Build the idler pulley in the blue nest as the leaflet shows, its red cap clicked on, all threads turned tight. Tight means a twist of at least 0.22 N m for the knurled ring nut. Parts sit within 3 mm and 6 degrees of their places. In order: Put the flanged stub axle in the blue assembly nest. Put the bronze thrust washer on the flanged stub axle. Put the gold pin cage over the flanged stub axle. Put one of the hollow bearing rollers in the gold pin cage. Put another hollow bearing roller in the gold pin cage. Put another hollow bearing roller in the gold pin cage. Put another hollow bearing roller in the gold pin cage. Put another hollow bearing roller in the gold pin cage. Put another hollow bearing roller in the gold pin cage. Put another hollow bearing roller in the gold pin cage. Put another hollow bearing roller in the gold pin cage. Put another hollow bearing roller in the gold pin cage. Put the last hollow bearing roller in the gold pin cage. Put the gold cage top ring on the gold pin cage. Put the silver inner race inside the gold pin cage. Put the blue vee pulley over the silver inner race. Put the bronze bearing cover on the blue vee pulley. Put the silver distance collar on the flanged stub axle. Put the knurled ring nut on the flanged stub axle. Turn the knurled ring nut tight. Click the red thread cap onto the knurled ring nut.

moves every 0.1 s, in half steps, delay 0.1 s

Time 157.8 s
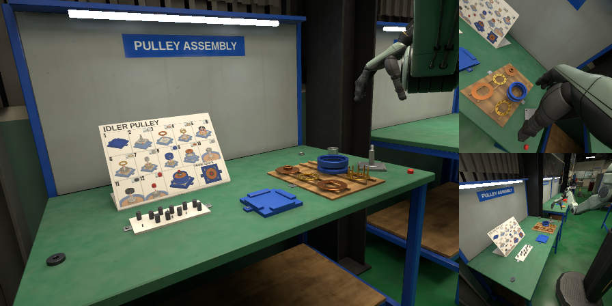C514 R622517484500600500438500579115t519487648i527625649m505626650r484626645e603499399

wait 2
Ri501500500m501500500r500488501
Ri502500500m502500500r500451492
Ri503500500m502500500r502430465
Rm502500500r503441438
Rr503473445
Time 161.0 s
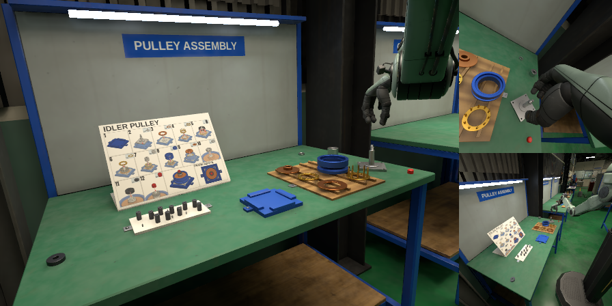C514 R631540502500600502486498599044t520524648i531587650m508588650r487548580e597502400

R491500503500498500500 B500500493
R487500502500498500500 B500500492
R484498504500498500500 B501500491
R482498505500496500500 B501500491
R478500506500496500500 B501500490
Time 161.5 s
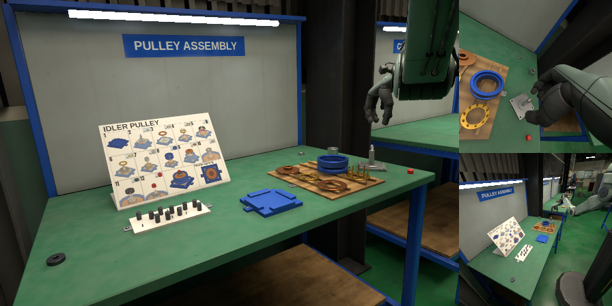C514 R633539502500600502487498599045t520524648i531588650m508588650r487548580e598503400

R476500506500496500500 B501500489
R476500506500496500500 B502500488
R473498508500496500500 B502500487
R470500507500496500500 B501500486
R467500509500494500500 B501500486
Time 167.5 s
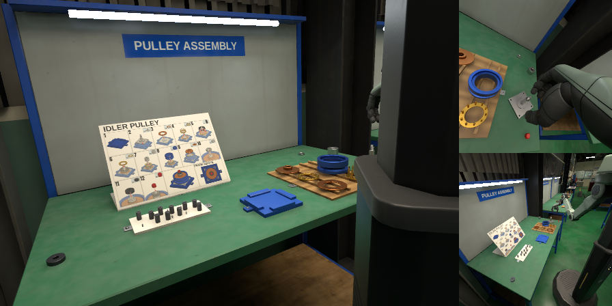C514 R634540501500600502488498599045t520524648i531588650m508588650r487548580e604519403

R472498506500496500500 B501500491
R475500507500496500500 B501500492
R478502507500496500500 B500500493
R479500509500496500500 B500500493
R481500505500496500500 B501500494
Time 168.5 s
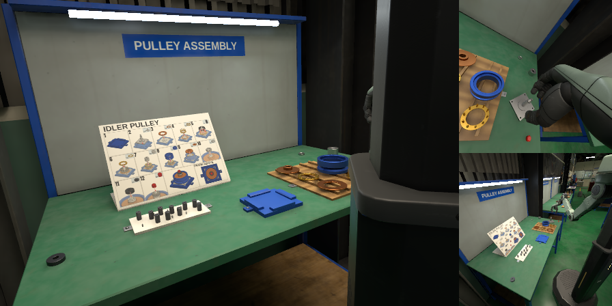C514 R632539502501600502486498599045t520524648i531588650m508588650r487548580e604520404

R494500502
R494500502
hold
hold
hold
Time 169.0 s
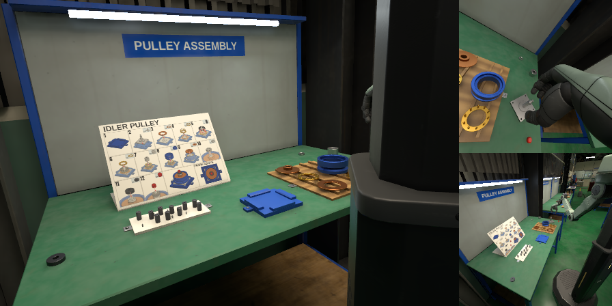C514 R630539503500600502486498599045t520524648i531588650m508588650r487548580e603520404

R507510518
R515522537
R522534554501500502500
R527548563
R526560559503500500500
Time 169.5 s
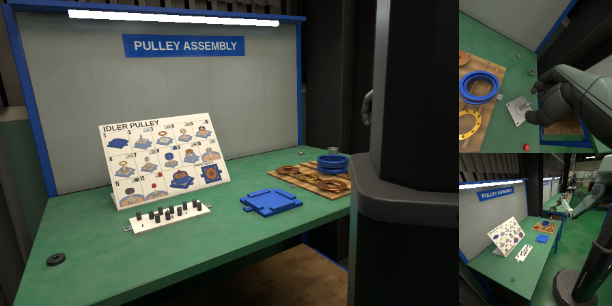C514 R634545512500600502486498599045t520524648i531588650m508588650r487548580e605516408

R523566552504502499500
R516562534504502499500
R507550518
R502530506
hold
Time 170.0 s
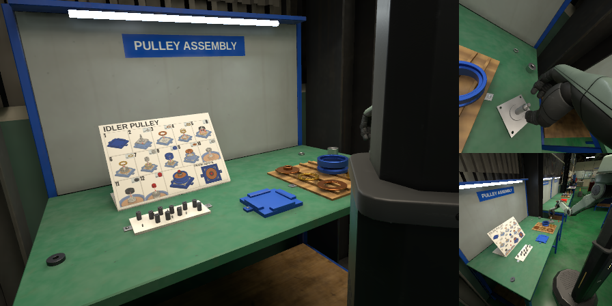C514 R638561522499600503486497599045t520524648i531587650m508588650r487548580e608509415

hold
hold
R500516500
R500532500
R500540500
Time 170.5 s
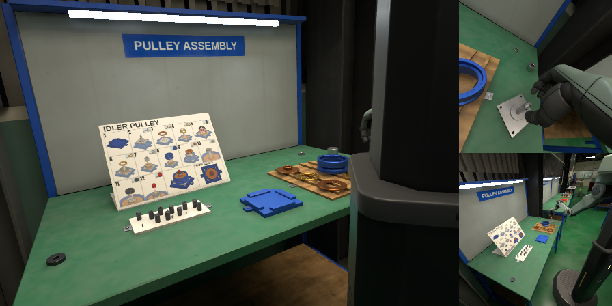C514 R638564522500600503486497599045t520524648i531588650m508588650r487548580e608509414

R500540500
R500536500
R500528500
R500520500
R500516500
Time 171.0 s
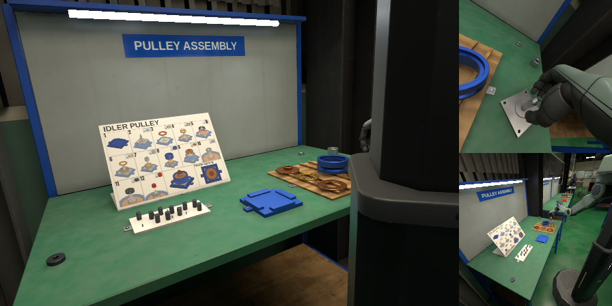C514 R638574522500600503486497599045t520524648i531588650m508588650r487548580e608509415

R500510500
hold
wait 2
Rt500503500i500497500m500497500
Rt500505500i500495500m500495500
Ri500495500
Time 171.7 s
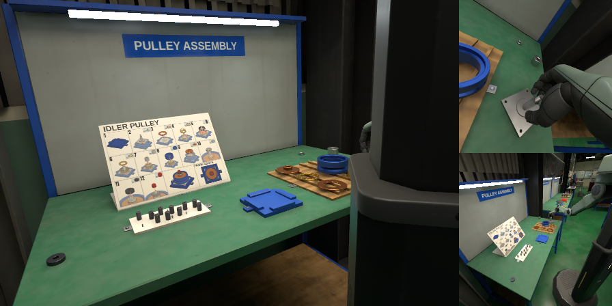C514 R638575522500600503486497599044t520525648i531587650m508587650r487548580e608508415

Rt500504500i500495500m500495500
Rt500503500i500495500m500495500
Rt500503500i500495500m500495500
Rt500503500i500495500m500495500
Rt499503500i500495500m500495500
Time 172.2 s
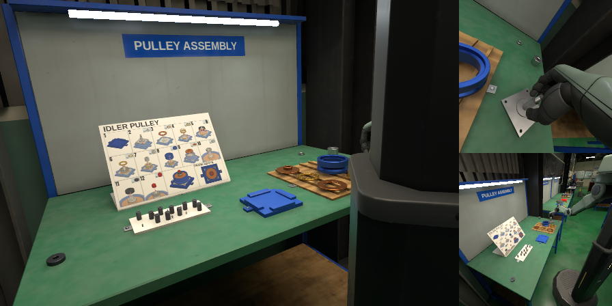C514 R638575522500600503486497599029t520531648i531578650m508579650r487548580e608508415

Rt499504500i500495500m500495500
Rt500504500i500495500m500495500
Rt500504500i500495500m500495500
Rt500504500i500499500m500495500
Rt500504500m500495500
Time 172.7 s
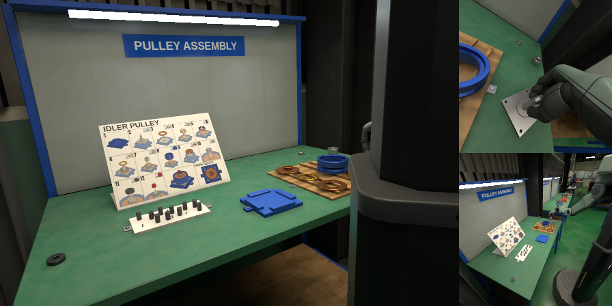C514 R638575522500600503486496599016t520536648i531572650m508571650r487548580e608508415

R500500500t500504500m501500500
Rt500504499i499496499m500498499r500500499
Rt501514496i498490497m500493496r500500497
Rt502523492i498486495m499487494r500500496
Rt502519493i498489496m499490495
Rt502517494r500500497
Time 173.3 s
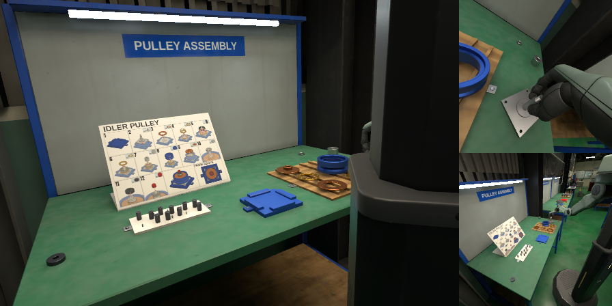C514 R638576522500600503486497599010t519540648i531570650m508568649r487548576e608508415

Ri498491497m499492496r500500497
R500492500r500500497
R500482500r500501497
R499464498t502518494i498489496m500492496r500501497
R495444497t502521493i498488496m500491496r500501497
R482432489503502500500t503523491i497485494r500501497
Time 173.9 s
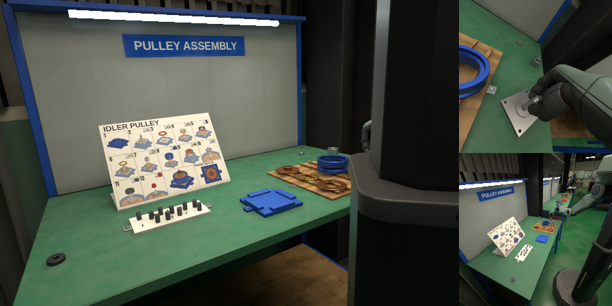C514 R638573522500600503486497599009t520541648i531571650m507566648r487549572e608509414

R466440479500504500500t503518493m500494497r500501497
R457454477498506501500t502514495i498491497m500494498r500501498
R449464470498508501500t502513495r500501499
R439468462498510501500t499489504i501506502m501506503r500500502
R428470456498510501500t499492504i501502502m501503503r500497512
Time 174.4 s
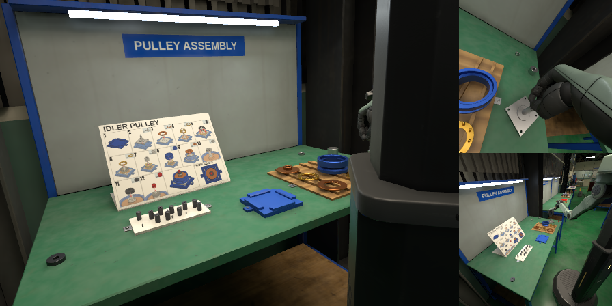C514 R629557516500600505491495599000t520553645i530563648m508560647r486551568e601518408

R419476451497512500500t499496504i501499502m500501503
R443488464497510500500m500498501r500499508
R478500487t500505500i500496499
Rt501511497i498493498m500495498r500501499
Rt502518493i498491496m499492496r500500497
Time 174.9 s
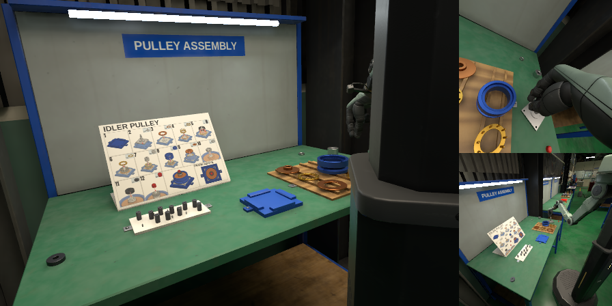C514 R614552507501600505500495600000t519548649i531563650m508562650r487548580e592527399

Rt502516494i498492497r500500496
Rt501508497i499496498m499496498r500500496
Rt500502499i499499499m500499499r500500497
R500500500t500501499i500499500m500499500r500500497
R505500503t500501499i500500501m501500500r500500497
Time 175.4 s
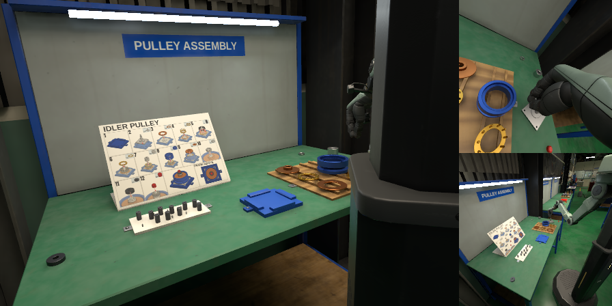C514 R615552507500600504500496600000t519550648i531561649m508561649r487549574e592527399

R522496513t500494500i501507501m500507501r500500501
R539492525t500482501i501519501m500514501r500500505
R556494539t501482501i501524500m500525501r500500507
R570502548500502500500t500481500i499518499m500519499
R573520549i499510499m500512499
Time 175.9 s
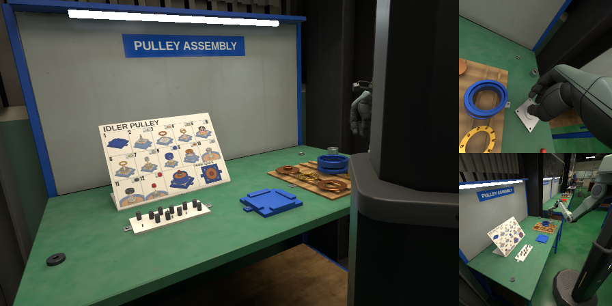C514 R623551513500600504499496600023t520535649i532578651m508576651r487548577e597522405

R565536542
R543544526t500498500
R520544512
R505528503
hold
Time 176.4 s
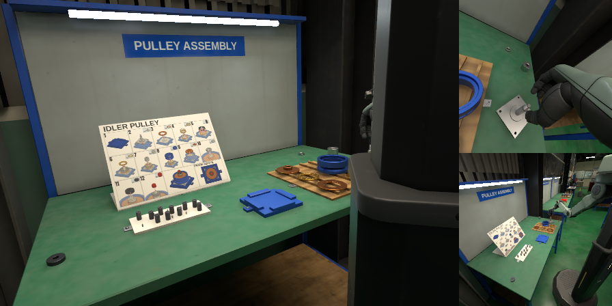C514 R637560522499600503500497600044t519524648i531588650m508588650r487549579e605512413

hold
hold
R503518500
R503536500
R503546500
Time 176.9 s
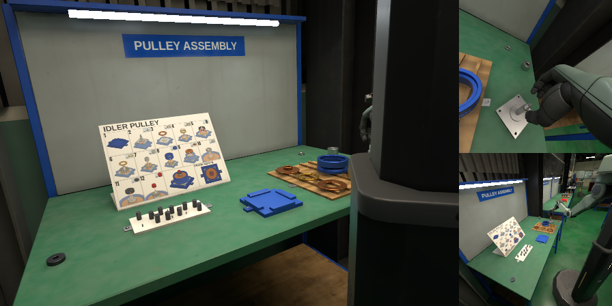C514 R637563522500600504500496600044t519524649i531588650m508588650r487549579e605512413

R500548500
R500542500
R500534500
R500526500
R499520498
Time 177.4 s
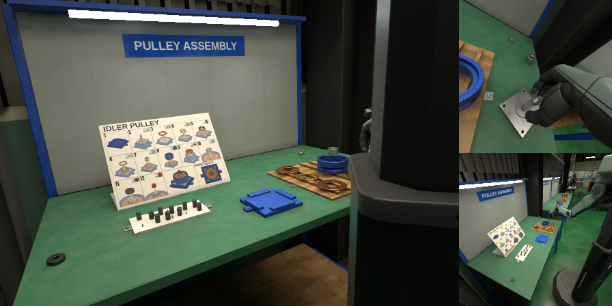C514 R637575522500600504500496600044t519524649i531588650m508588650r487549579e605512413

R499512498
hold
hold
hold
Rt500504500i500497500m500497500
Rt500505500i500495500m500495500
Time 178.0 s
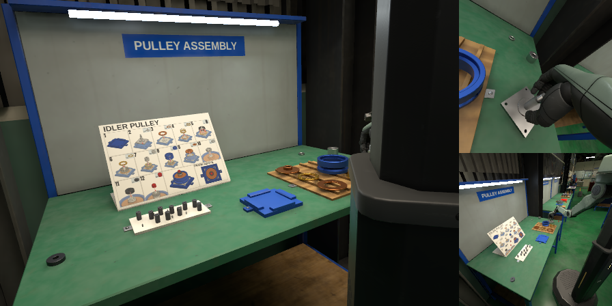C514 R637578522500600504500496600044t519525649i531588650m508588650r487549579e605512413

Rt500505500i500495500
Rt500504500i500495500m500495500
Rt500504500i500495500m500496500
Ri500495500m500496500
Rt500504500i500495500m500495500
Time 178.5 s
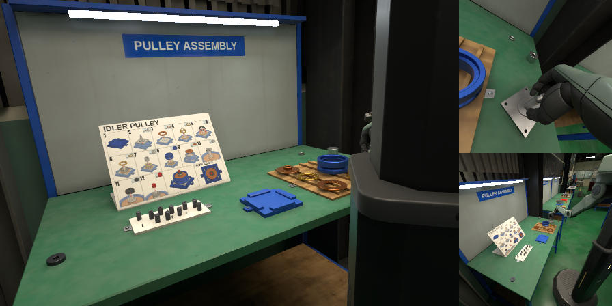C514 R637578522500600504500496600029t520532649i531580650m508580650r487549579e605512413

Rt500504500i500495500
Rt500504500i500495500m500495500
Rt500504500i500495500m500495500
Rt500504500i500495500m500495500
Rt500504500i500495500m500495500
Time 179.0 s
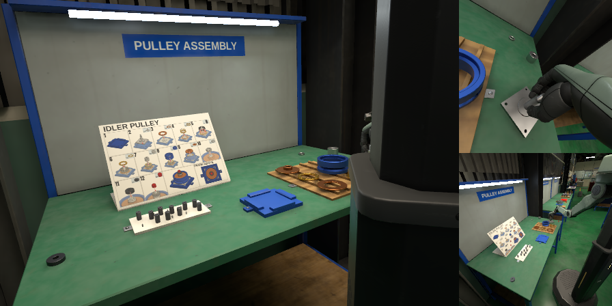C514 R637578522500600504500496600016t520537649i531572650m508573650r487549579e605512413

Rt500504500i500499500m500495500
Rt500501500i499498499m500499500
Rt501510497i498493498m500496498r500500499
Rt502519494i498489497m499493496r500500496
Rt502520493i498488496m499492495
Ri498488496m499491496r500500496
Rr500500497
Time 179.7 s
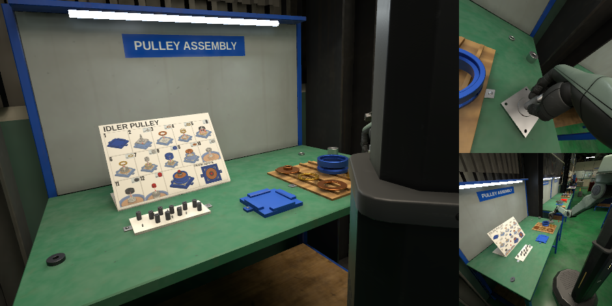C514 R637578522500600504500496600010t520541648i531570651m507568649r487549576e605512413

Rm500494498r500500497
R500498500t501519494i498488496r500501497
R500494500
R500492500r500501497
R500486500t502522493i497486495m500493497r500501497
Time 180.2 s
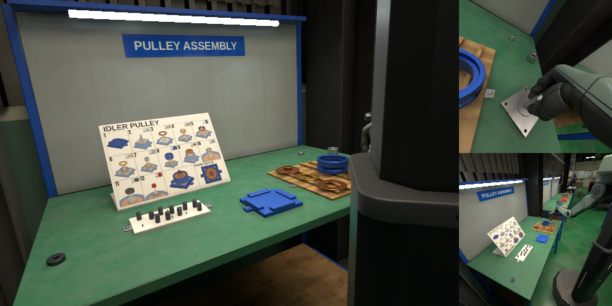C514 R637578522500600504501496600009t520541648i532570651m507568649r487550572e605512413

R500482500t502524491i496485494m500491496r500501497
R501478502t503526490i496483493m500490495r500501498
R501474502r500501499
R500474500
R499474498
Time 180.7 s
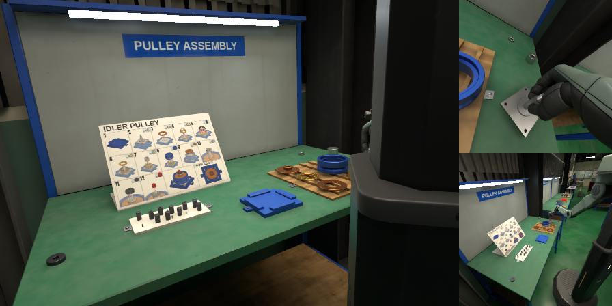C514 R637575522500600504501496600008t519542648i532570651m508568649r487551568e605512412

hold
hold
hold
R499480498
R496466495
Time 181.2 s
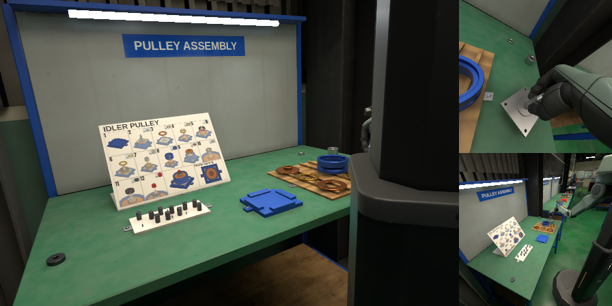C514 R637573522500600504500496600008t519542648i532570651m508568649r487551568e604513412

R488450492500498500500
R473442484500496500500
R451438470500490500500
R434440459500486500500
R420446449498484501500
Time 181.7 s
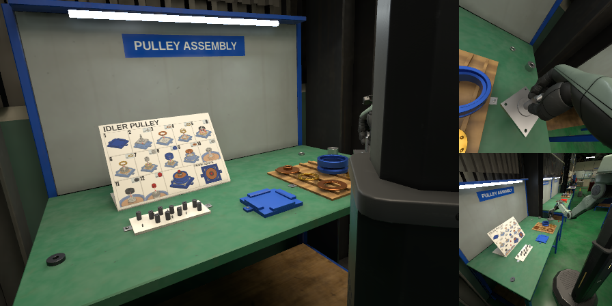C514 R631561519500600504497496600008t519542648i532570651m508568649r487551568e601517409

R414456445498482501500
R407468443498478501500
R407476443498476501500
R407484443498476501500t504526490i495482493
R406488441498476501500
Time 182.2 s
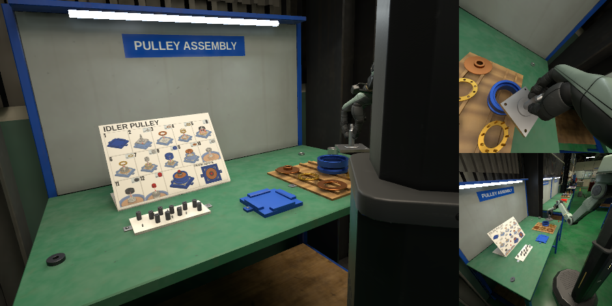C514 R608552504500600504479496598008t519542648i533570651m508568649r487551568e592528398

R406490441498474501500
R406494441498474501500
R406498441497474503500
R406500441497474503500
R406502441500474503500
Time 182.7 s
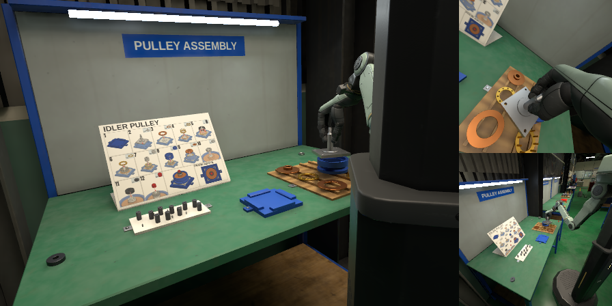C514 R582551488499600504456496590008t520542648i532570651m508568649r487551568e583535387

R406506441498474501500
R406508441498476501500
R406510441498476501500
R407514443498476501500
R408516444500478503500
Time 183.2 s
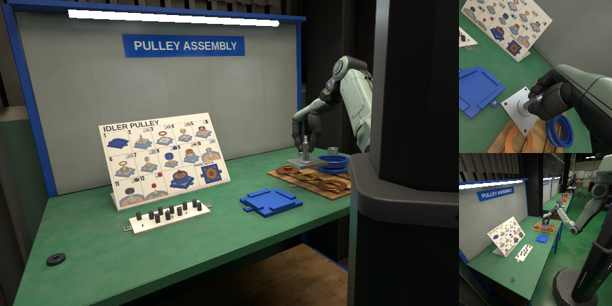C514 R557554472499600503437497577008t520542648i532570651m508568649r487551568e575540375

R410520443500482503500
R412524443498484501500
R416532448498486501500
R427536454500490503500
R452536468501494502500
